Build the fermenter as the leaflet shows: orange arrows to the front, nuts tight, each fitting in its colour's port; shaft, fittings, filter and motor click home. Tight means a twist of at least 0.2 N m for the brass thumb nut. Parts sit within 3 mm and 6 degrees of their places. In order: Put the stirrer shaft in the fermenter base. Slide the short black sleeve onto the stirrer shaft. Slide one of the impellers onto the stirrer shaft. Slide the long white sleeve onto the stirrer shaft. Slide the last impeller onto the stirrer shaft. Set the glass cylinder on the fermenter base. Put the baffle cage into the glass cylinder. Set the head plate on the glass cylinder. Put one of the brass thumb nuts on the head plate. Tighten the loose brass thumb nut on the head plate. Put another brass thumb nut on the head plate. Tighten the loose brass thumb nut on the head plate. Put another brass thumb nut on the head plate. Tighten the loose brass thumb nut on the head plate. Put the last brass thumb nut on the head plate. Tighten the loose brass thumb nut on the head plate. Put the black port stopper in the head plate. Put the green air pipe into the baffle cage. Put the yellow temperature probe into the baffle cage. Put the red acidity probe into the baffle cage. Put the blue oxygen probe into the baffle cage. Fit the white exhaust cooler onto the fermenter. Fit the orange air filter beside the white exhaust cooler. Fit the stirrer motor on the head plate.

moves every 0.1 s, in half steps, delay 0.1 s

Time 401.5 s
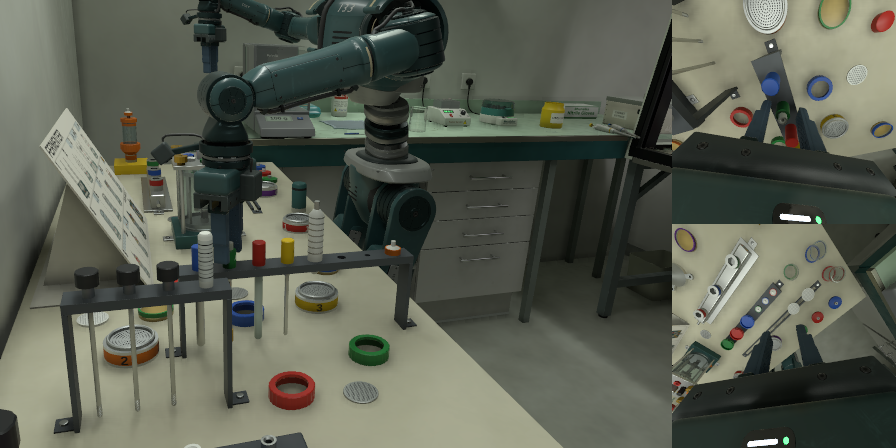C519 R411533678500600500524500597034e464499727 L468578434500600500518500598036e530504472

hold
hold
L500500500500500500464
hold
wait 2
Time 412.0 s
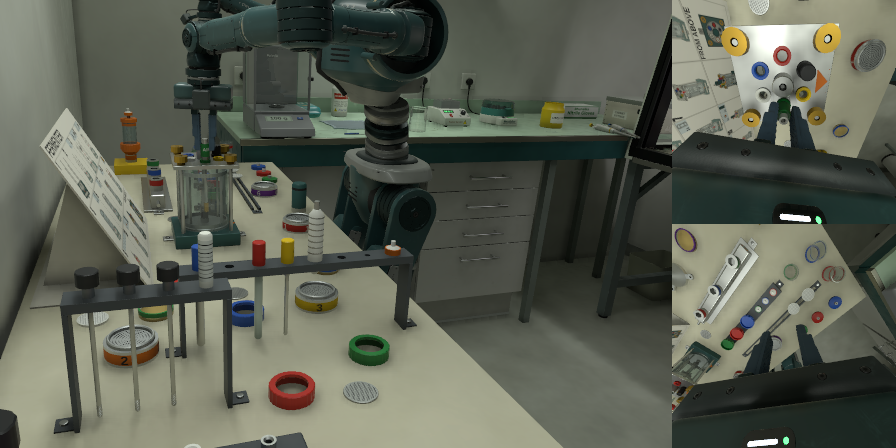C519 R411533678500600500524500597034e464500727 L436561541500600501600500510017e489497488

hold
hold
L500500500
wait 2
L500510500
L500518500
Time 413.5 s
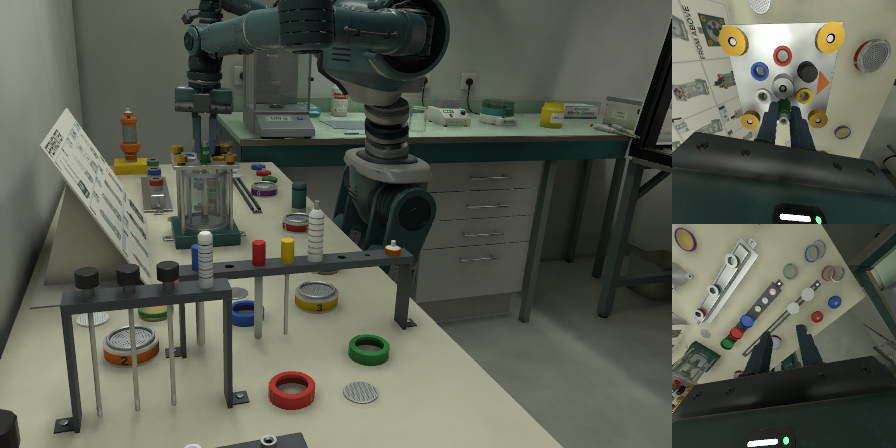C519 R412533678499600500523500597034e464499727 L436564540499600500600501510018e488499488

hold
hold
L499526502
L499514502
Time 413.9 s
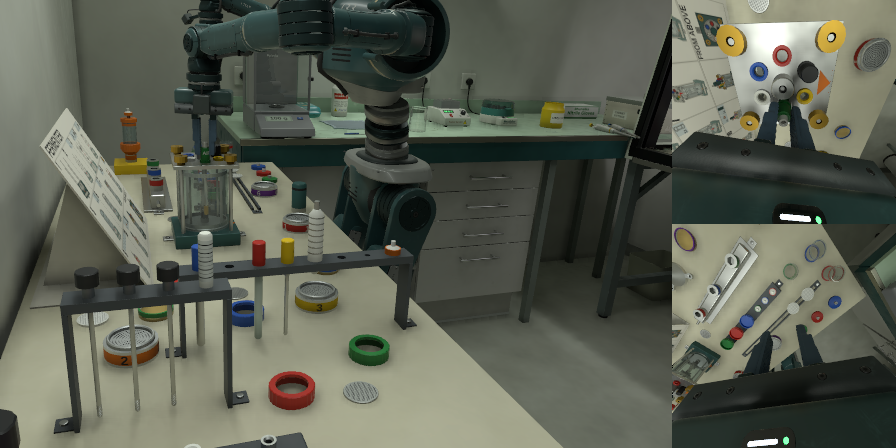C519 R412533678499600500524500597034e464500727 L436565540500600500600500509017e488499488

L499504502
L499498502
L499496502
Le500492500
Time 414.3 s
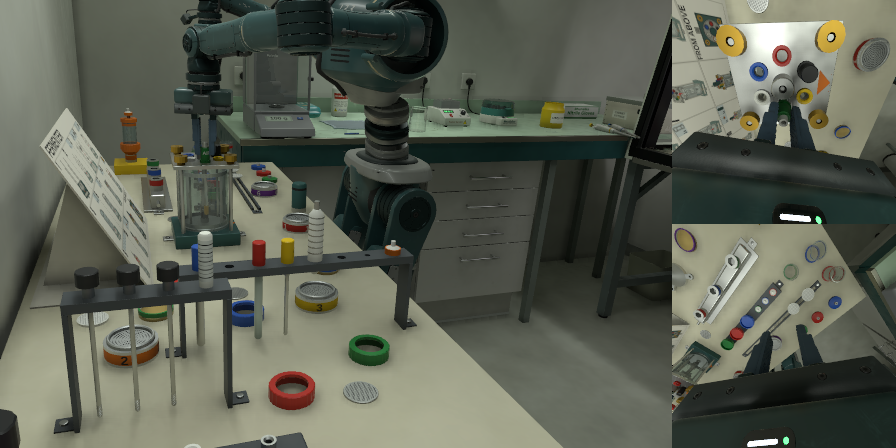C519 R411533678500600500524500597034e464500727 L436565541500600501600500509017e488499488

hold
hold
hold
hold
L499498502501500498510
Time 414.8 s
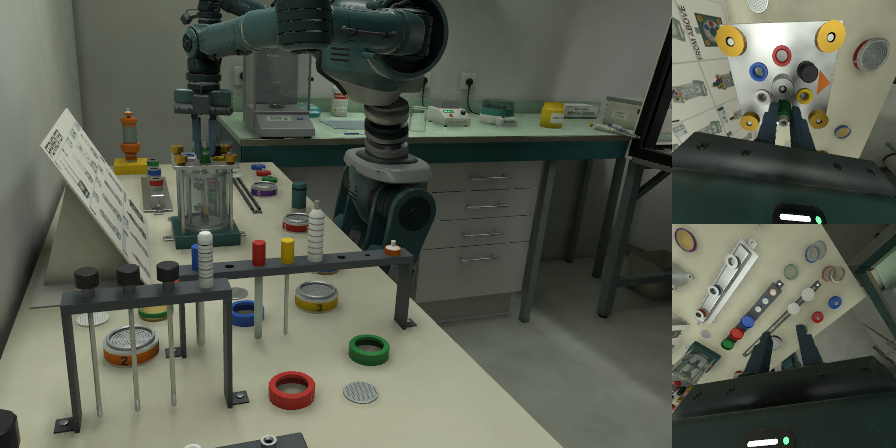C519 R411533678500600500524500597034e464499727 L436565541500600501600500509017e488498488

L499500502501500498506
hold
hold
L503502499
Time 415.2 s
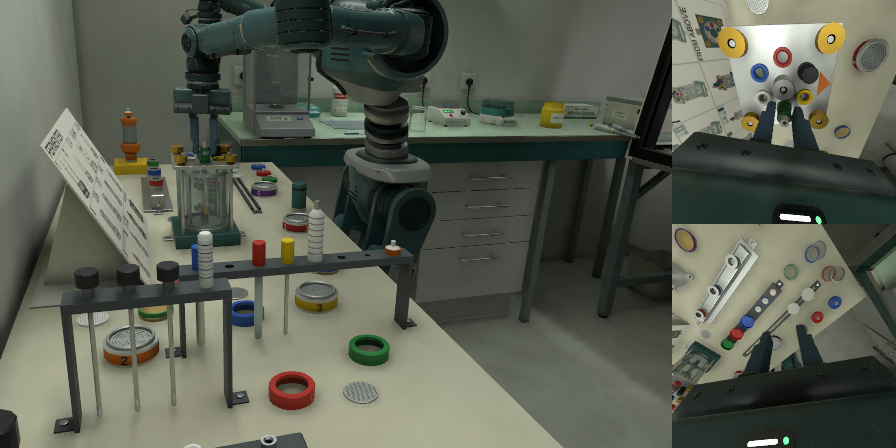C519 R411533678500600500524500597034e464499727 L436564541501600501600499509023e488498489

hold
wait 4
L500476500500500500513
L502454497500498500500
L507450483499494502500
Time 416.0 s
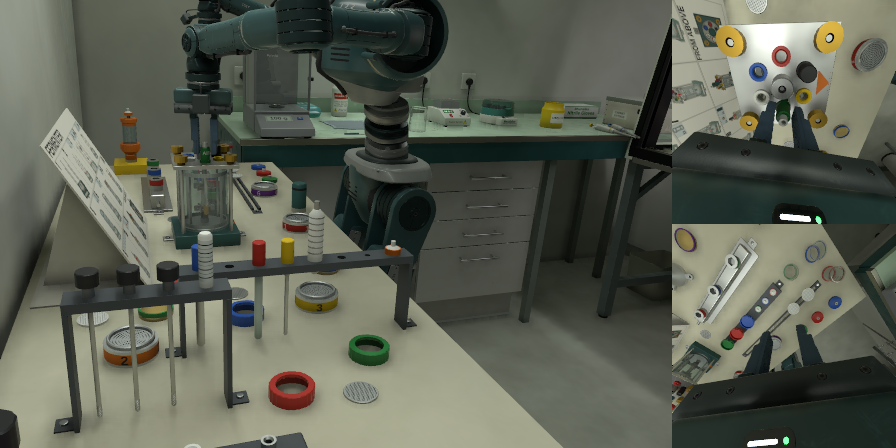C519 R411533678500600500524500597034e464499727 L436561541501600501600499509032e489496488

L517464466500490500500
L531482439500482500500
L541496418500476500500
L547502407500472500500
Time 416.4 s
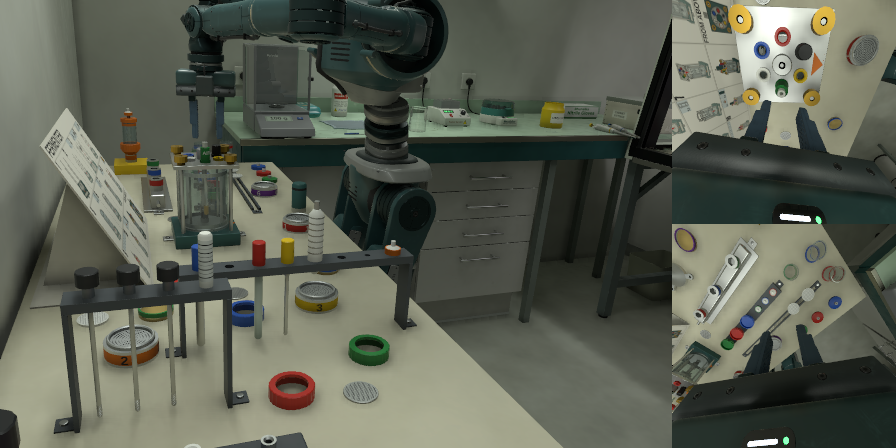C519 R411533678500600500524500597034e464499727 L441555531500600501598499519036e499495481

L548504405500472500500
L548504405498472499500e592500466
L548504405498472499500
L548502405500472500500
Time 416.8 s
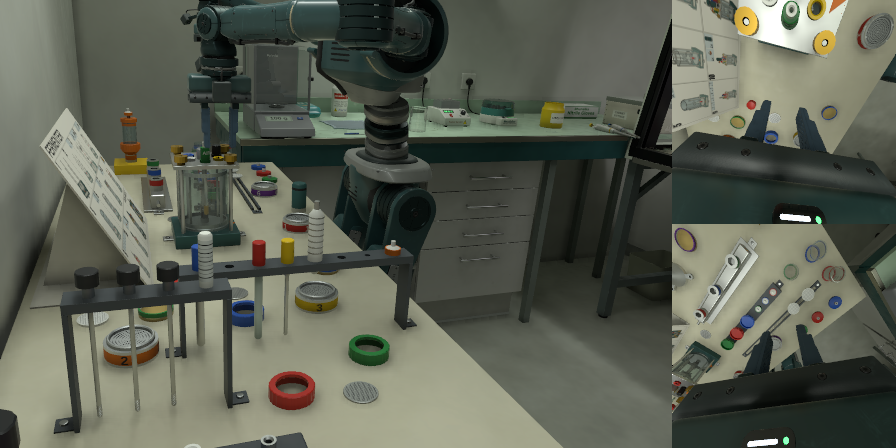C519 R411533678500600500524500597034e464500727 L451556511500600501592500539036e519496474

L549504404500470500500
L549504404498470499500
L548502405498472499500
L548502405498472499500
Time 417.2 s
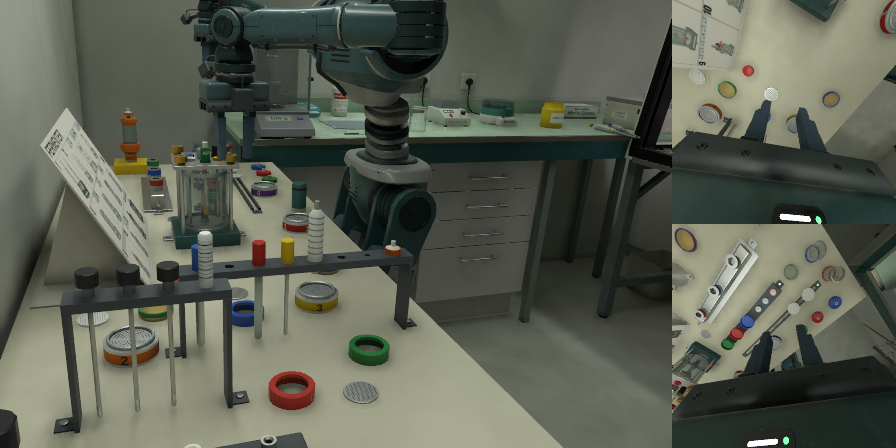C519 R411533678500600500524500597034e464500727 L462556491500600501582500558036e536498472

L548504405498472499500
L548504405498472499500
L548502405500472500500
L548502405500472500500
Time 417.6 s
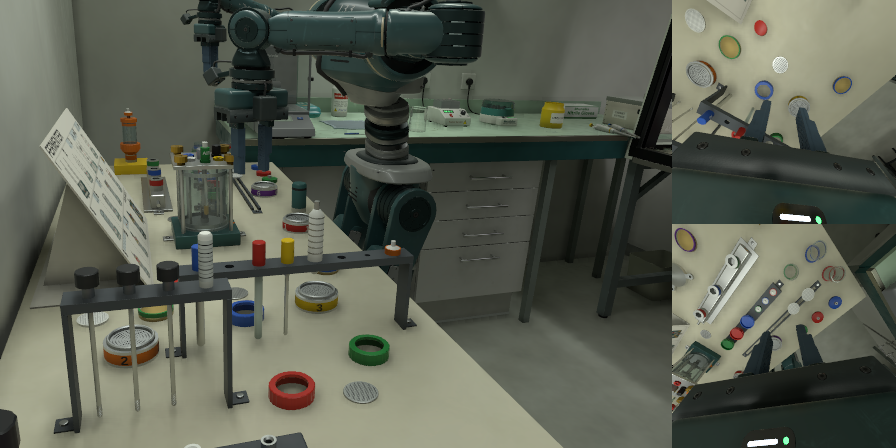C519 R411533678500600500524500597034e464500727 L473557471500600501568500573036e548500473

L549504408498472499500
L546504409498472499500
L543502414497474501500
L537504429499478502500
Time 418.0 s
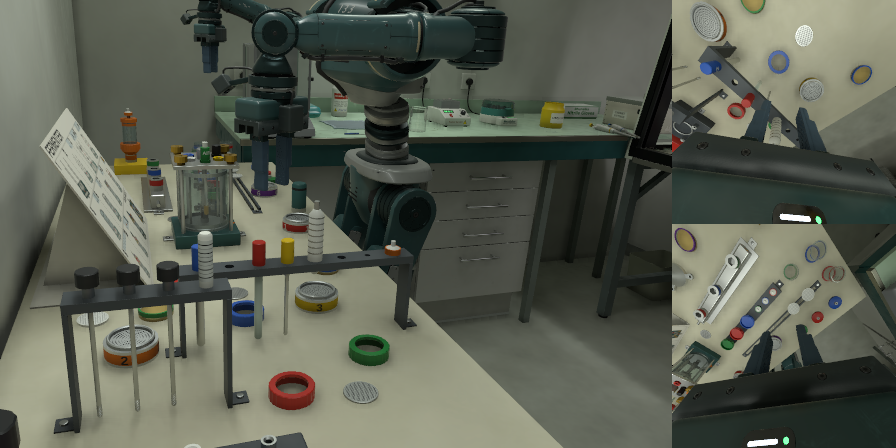C519 R411533678500600500524500597034e464500727 L483558452500600501552500586036e555501474

L529506447500484500500
L517512466498490499500
L508516482498494499500
hold
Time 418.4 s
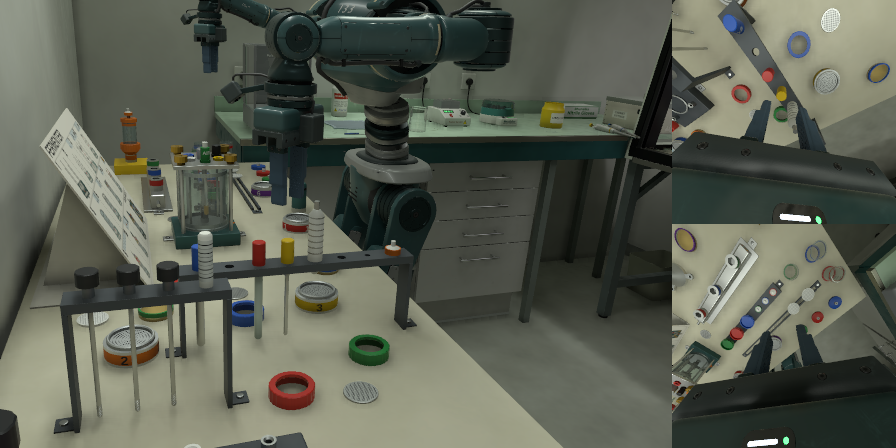C519 R411533678500600500524500597034e464500727 L489559442500600500542500591036e556501474

hold
hold
hold
L500502500
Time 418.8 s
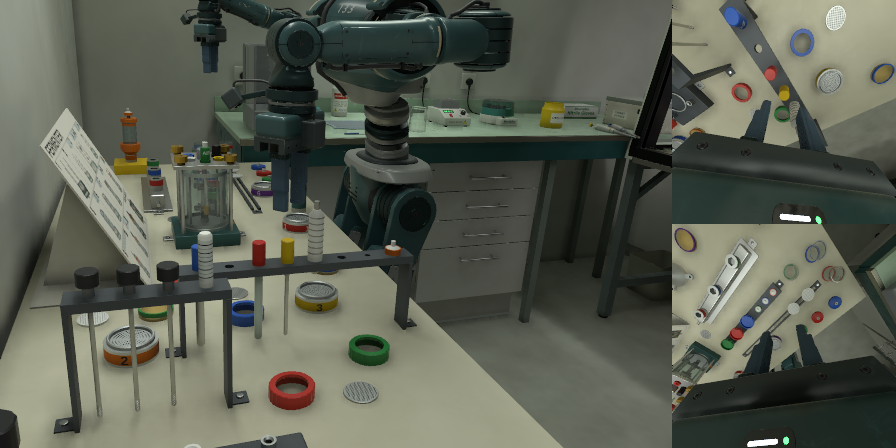C519 R411533678500600500524500597034e464500727 L489560441500600500542500591036e556501474

hold
hold
hold
L500522500
L497544501
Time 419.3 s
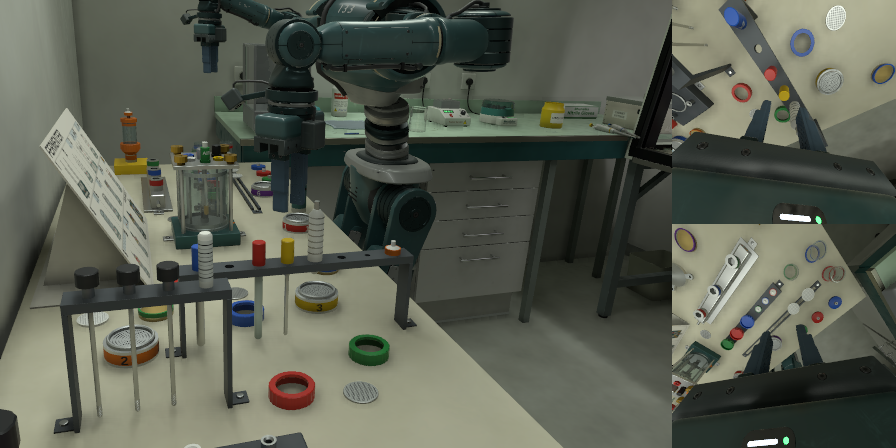C519 R411533678500600500524500597034e464500727 L489561441500600500542500591036e556501474

L497554501
L499552502502502501500
L500548500
L500540500500500500500
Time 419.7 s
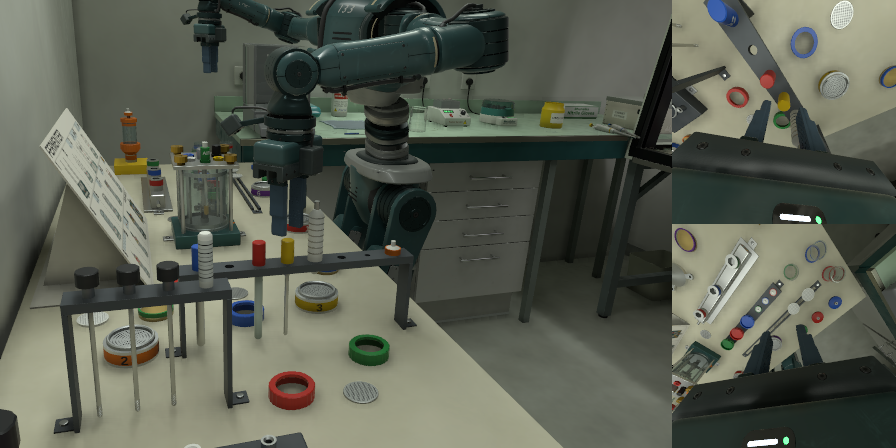C519 R411533678500600500524500597034e464500727 L489572441500600500542500591036e554502474

L500522500
L500506500
L500500500
hold
hold
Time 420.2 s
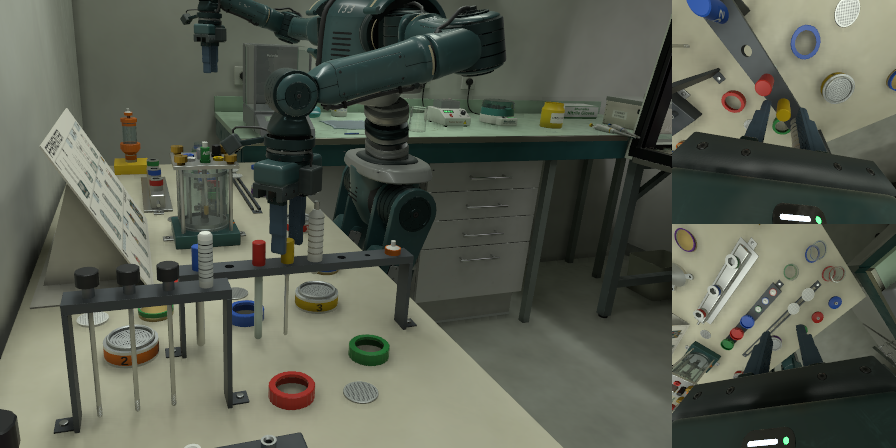C519 R411533678500600500524500597034e464500727 L489576441500600500542500591036e553502473

L500500500500500500464
hold
hold
hold
hold
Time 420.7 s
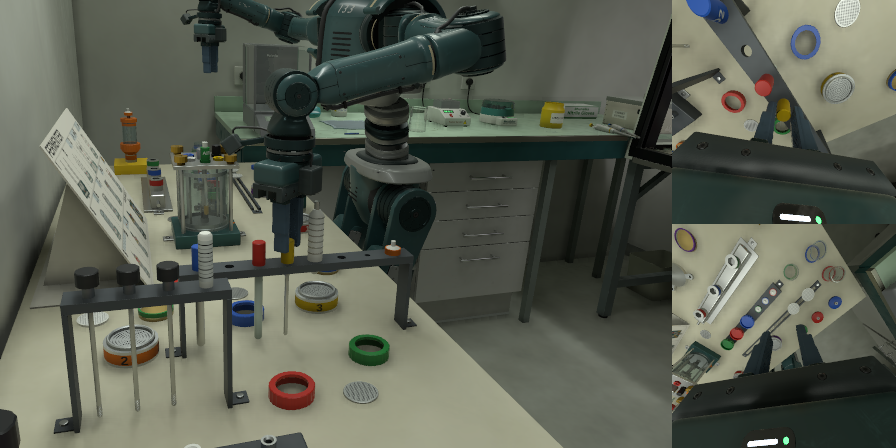C519 R411533678500600500524500597034e464500727 L489576441500600500542500591018e553502473

hold
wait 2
L500468500
L500434500
L500406500
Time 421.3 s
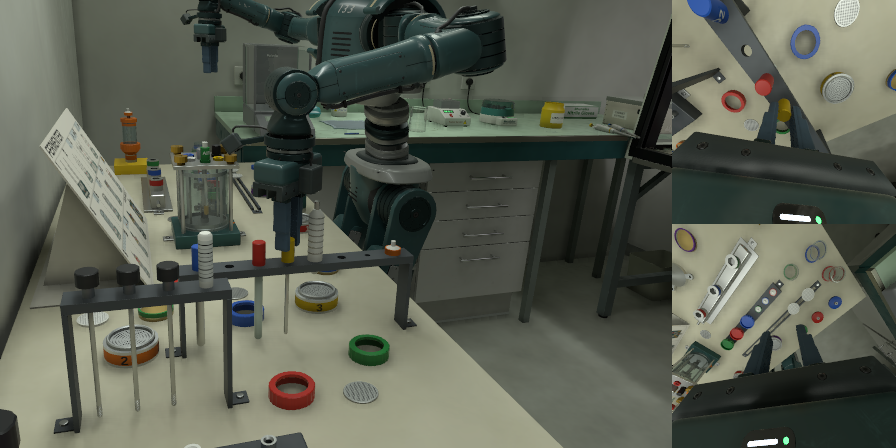C519 R411533678500600500524500597034e464500727 L488572441500600500542500591017e555502474

L501394498
L501396498
L500410500
L499432502
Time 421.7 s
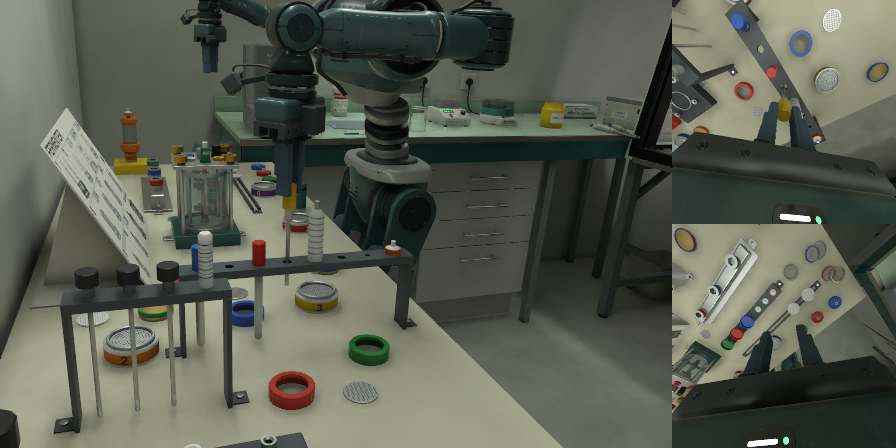C519 R411533678500600500524500597034e464500727 L489551441499600500542500591017e555500474

L496452507498502499500
L485468530498512499500
L472478560500522500500
L462480584500528500500
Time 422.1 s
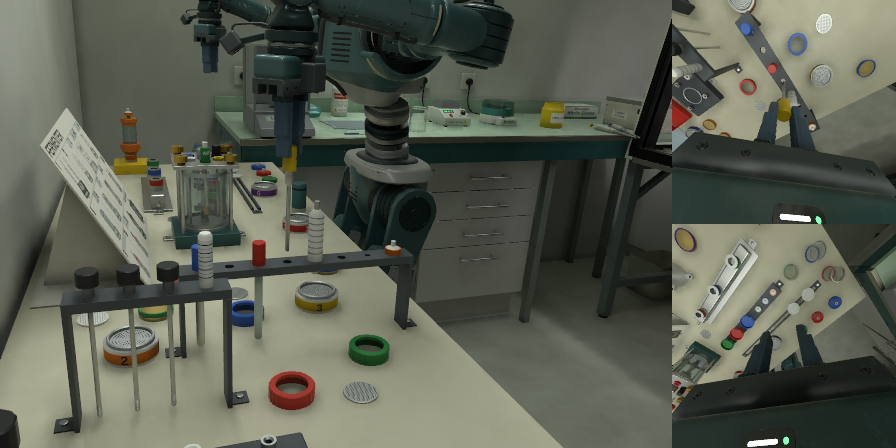C519 R411533678500600500524500597034e464500727 L486541446500600500547500588017e554499474

L460480597501534498500
L457478602501536498500
L457478602502536501500
L457478602502536501500e460486497
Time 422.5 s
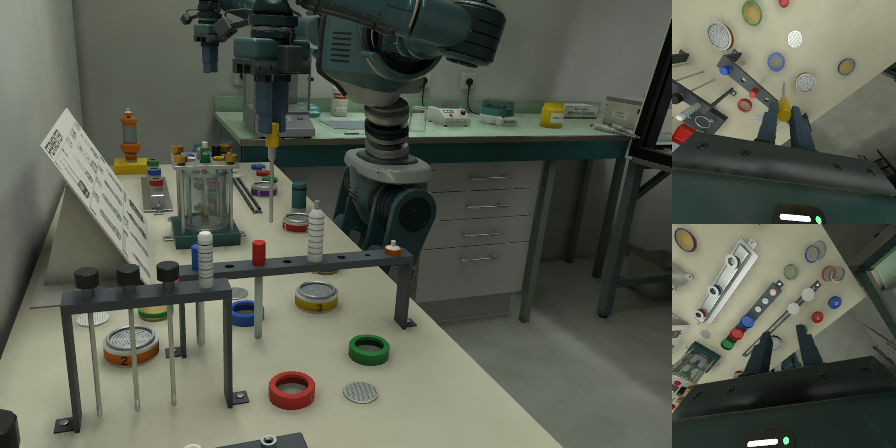C519 R411533678500600500524500597034e464500727 L478536466500600499567500574017e548499473

L457478602502536501500
L457478602500536500500
L457480602501536498500
L455478601501536498500
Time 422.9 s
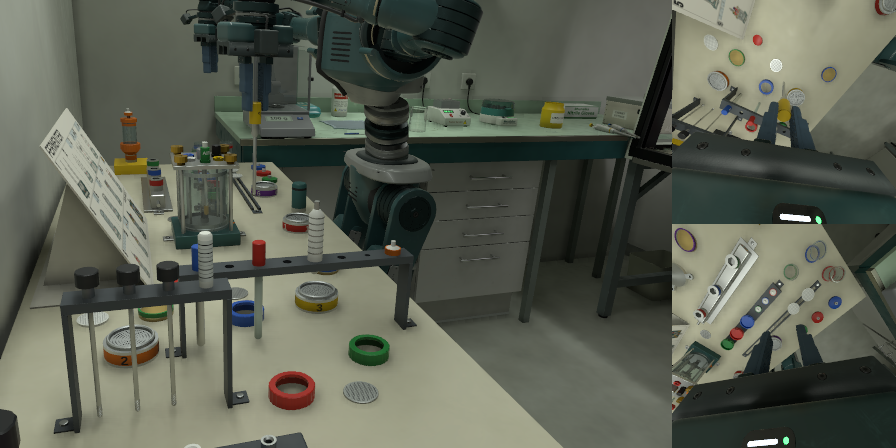C519 R411533678500600500524500597034e464500727 L468532488500600499584500554017e536495472

L455478601502536501500
L457478602502536501500e421476512
L457476602502536501500
L457476602500536500500
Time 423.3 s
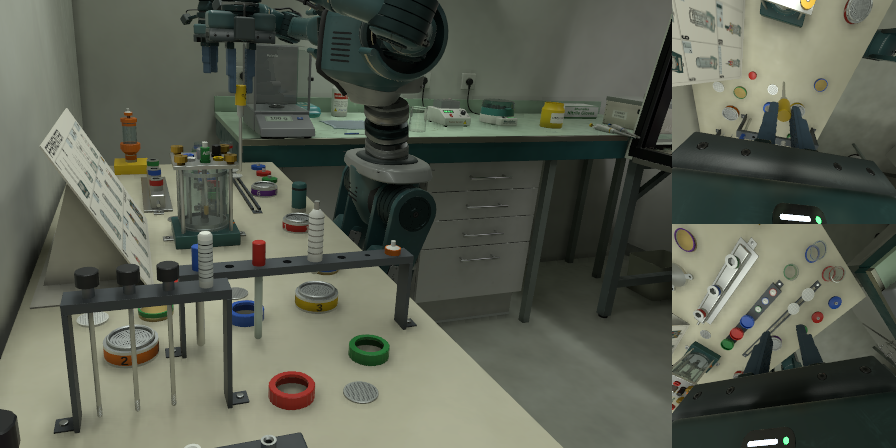C519 R411533678500600500524500597034e464500727 L459527509500600500596500529017e519491474

L455478601500536500500
L455478601500536500500
L458478600502536501500e415464550
L462484593502532501500e431456550
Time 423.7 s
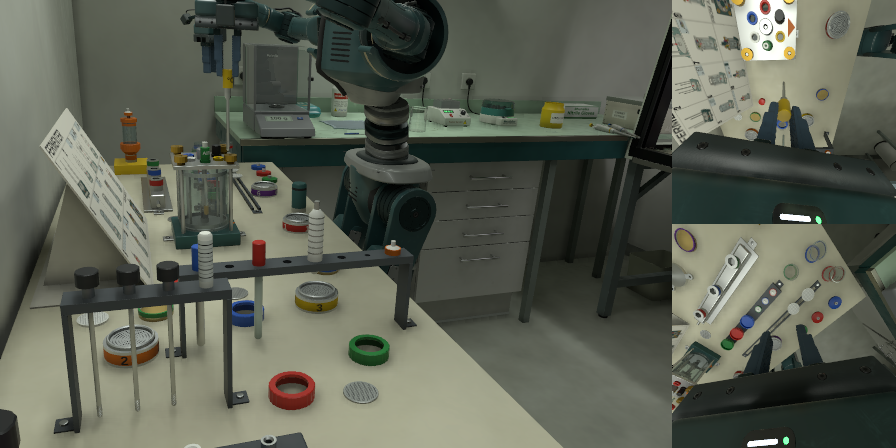C519 R411533678500600500524500597034e464500727 L449522531500600500600500503017e499485483

L465490579500528500500e442466547
L476508558500520500500
L483526537502514501500
L493536517
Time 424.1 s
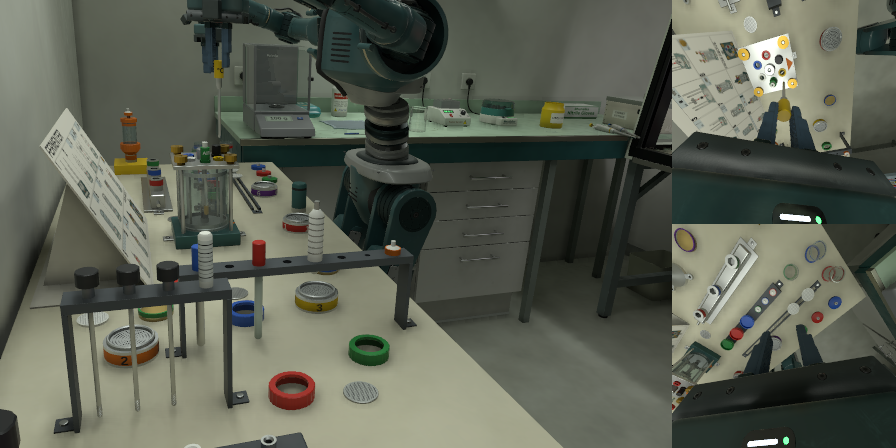C519 R411533678500600500524500597034e464500727 L442522546500600500599500485017e489482491

L498536503
L501522498
hold
L500500500
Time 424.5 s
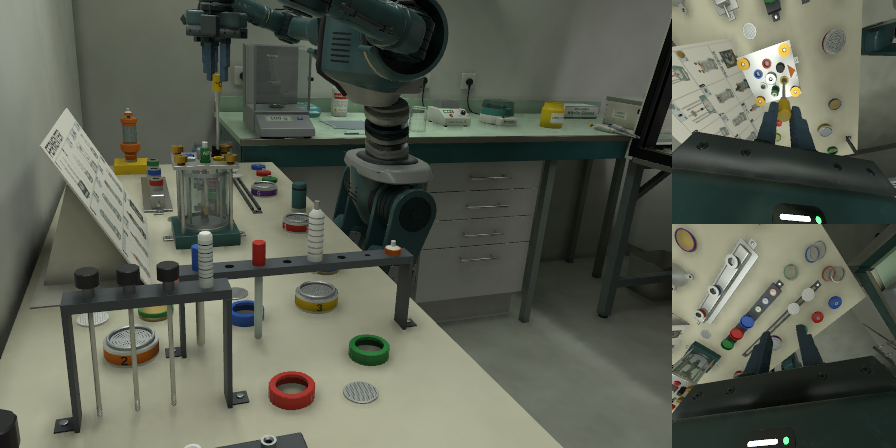C519 R411533678500600500524500597034e464500726 L442528547500600500599500483017e489484490

hold
hold
L500512500
L503526499499500497500
L503530499
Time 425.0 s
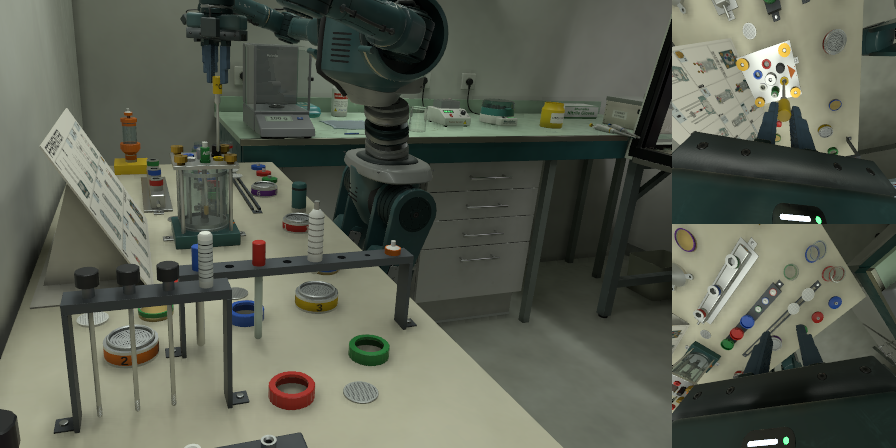C519 R411533678500600500524500597034e464500727 L442530547501600500599499483017e489485490

L500524500
hold
L500504500
hold
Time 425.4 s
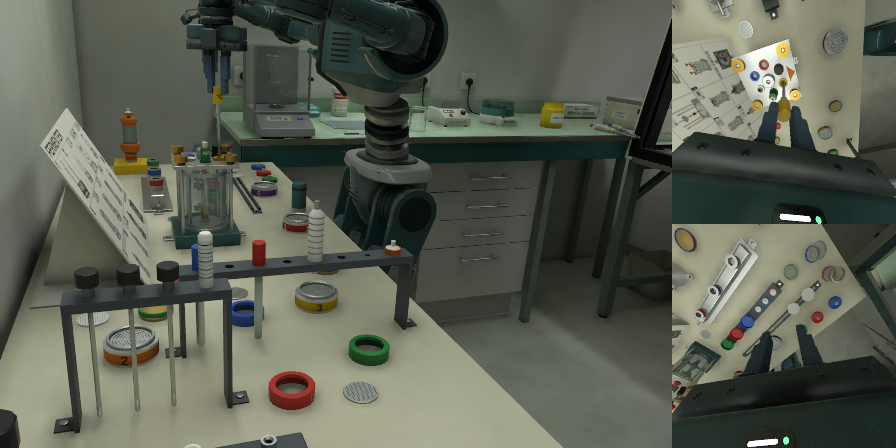C519 R411533678500600500524500597034e464500727 L442534547501600500599499483017e488487490

hold
L500526500
L500552500
L500568500
L500570500
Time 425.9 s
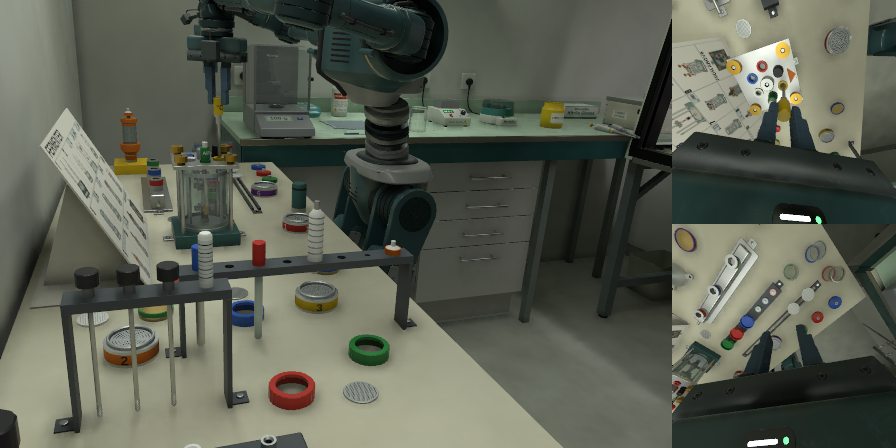C519 R411533678500600500524500597034e464500727 L442543547501600500599499483017e488491489

L502572501
L500568500
L500556500
L499542502
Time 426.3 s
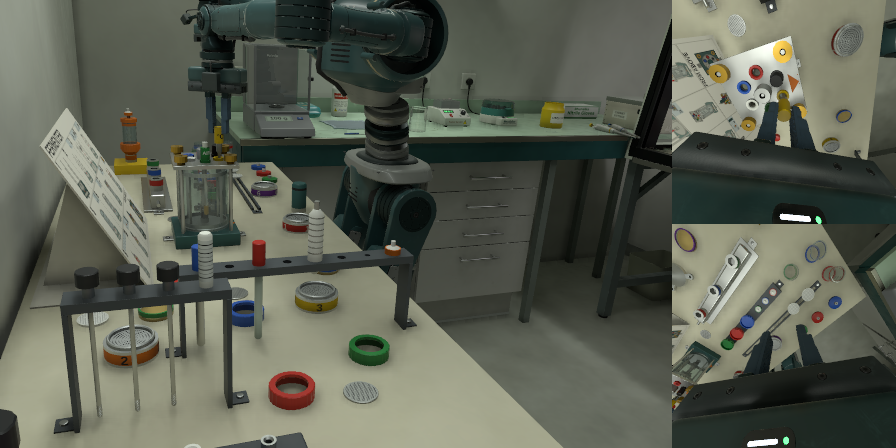C519 R411533678500600500524500597034e464500727 L442557547501600500599499483017e488498489

L500522500
L502508501502500501500
L500500500
hold
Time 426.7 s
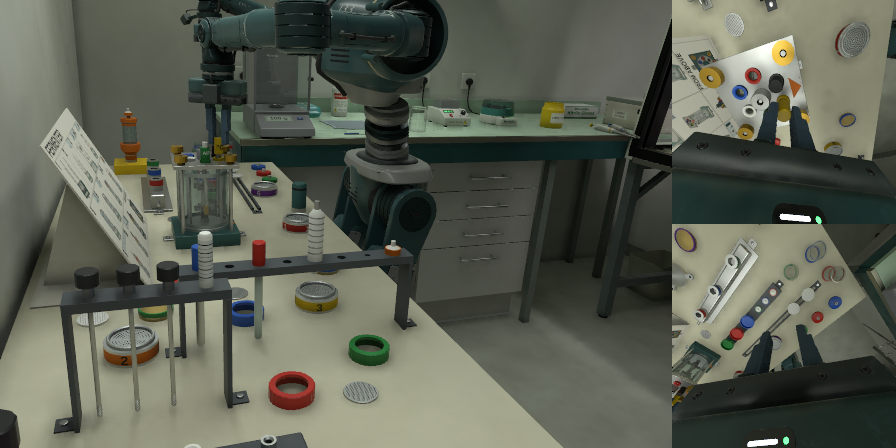C519 R411533678500600500524500597034e464500727 L442560547501600500599500483017e488500489

hold
L500508500
L500518500
L500524500
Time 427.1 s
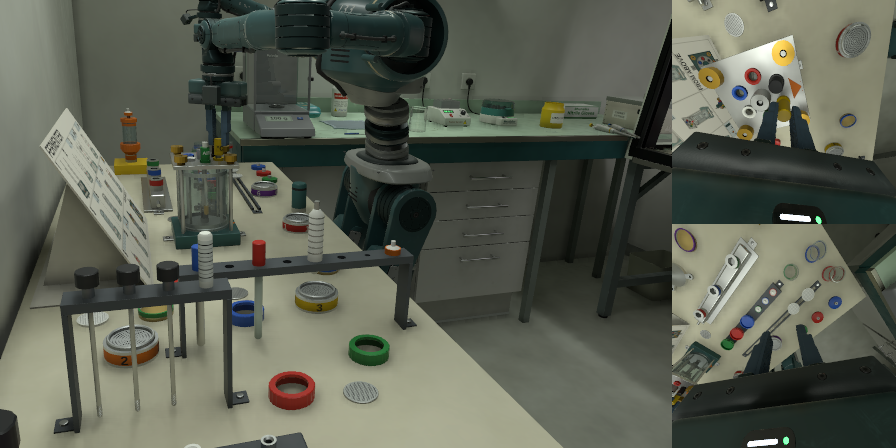C519 R411533678500600500524500597034e464500727 L442562547501600500599499483017e488500489

L502524501
L503532502
L503540502
L503542502
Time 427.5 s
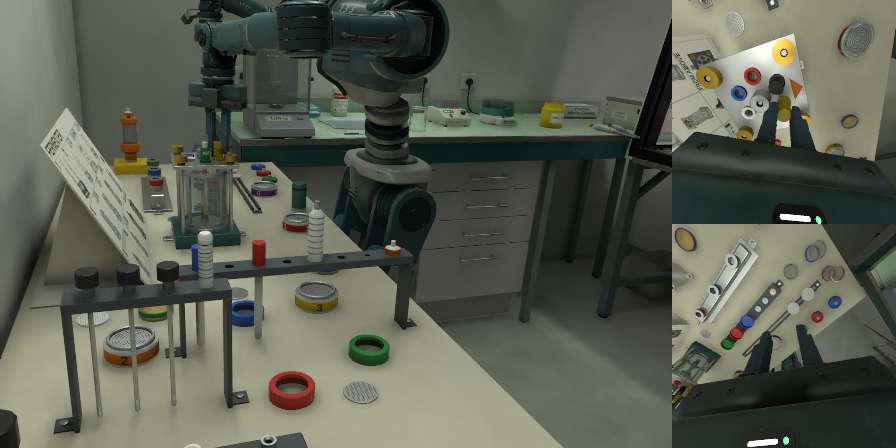C519 R412533678499600500524500597034e464500727 L442562547499600500599501484017e488501489

hold
hold
hold
L502526501e500506500
L502514501e498496499
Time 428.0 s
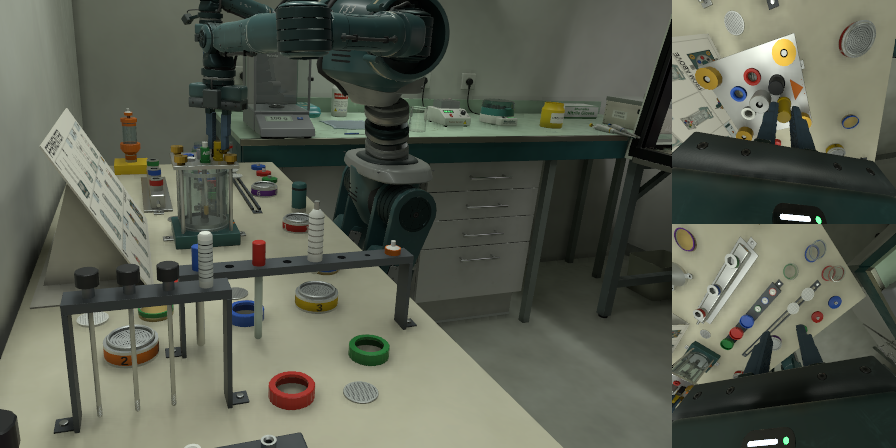C519 R412533678500600500524500597034e464500727 L442563547500600499599500483017e488501489

L502504501e499498502
L502498501e499500502
L502496501
hold
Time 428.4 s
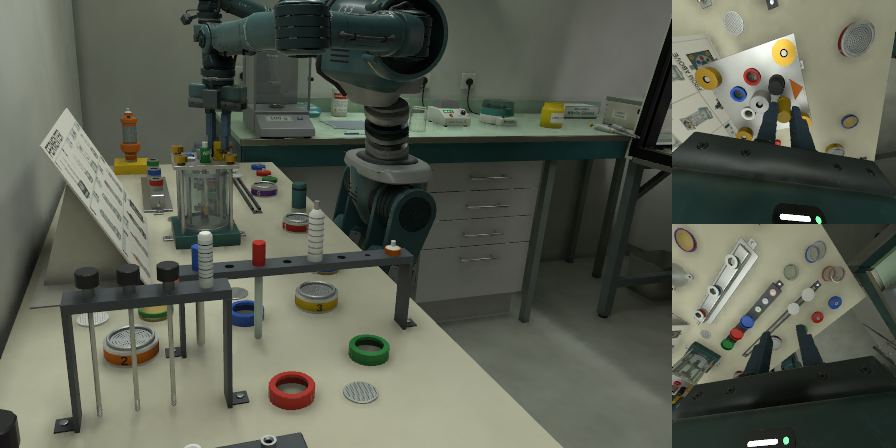C519 R411533678500600500524500597034e464500727 L442563547500600500599500483017e488500489

hold
L502498501501500498510
L502500501501500498506
hold
L500498500
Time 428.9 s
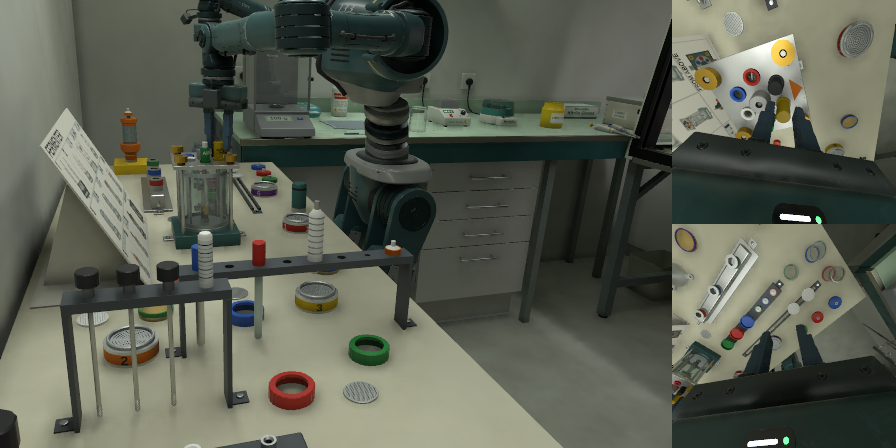C519 R411533678500600500524500597034e464500727 L442562547501600500599499483023e488500489

L500484500
L498468499
L499464497499500502500
L501472498
